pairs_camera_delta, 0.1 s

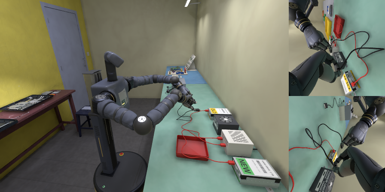R 348 92 1018, 75 65 13, 17 -38 91, 2, tips 13 33 125, 17 54 126, 6 46 62, -10 43 55, -22 42 51. L 370 45 1138, 75 65 13, 17 -38 91, 2, tips 12 -34 123, 17 -57 124, 7 -45 63, -10 -43 56, -22 -42 51. Base. Camera 627, -6 -93 -37

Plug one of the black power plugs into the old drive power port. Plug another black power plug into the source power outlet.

R: position x=-1 y=-1 z=+0 rotation rx=+0.0 ry=+0.0 rz=-0.1 grip=-2 thumb thumb_x=+4 thumb_y=+20 thumb_z=-6 index index_x=+3 index_y=-18 index_z=-8 middle middle_x=+0 middle_y=+0 middle_z=+0 ring ring_x=+0 ring_y=+0 ring_z=+0 little little_x=+1 little_y=+0 little_z=+1 | L: position x=-1 y=-1 z=+0 rotation rx=+0.0 ry=+0.0 rz=-0.1 grip=-2 thumb thumb_x=+7 thumb_y=-31 thumb_z=-15 index index_x=+5 index_y=+29 index_z=-17 middle middle_x=+0 middle_y=+0 middle_z=+0 ring ring_x=+0 ring_y=+1 ring_z=+0 little little_x=+1 little_y=+1 little_z=+1 | base forward=+31 left=+0 turn_left=+0.0
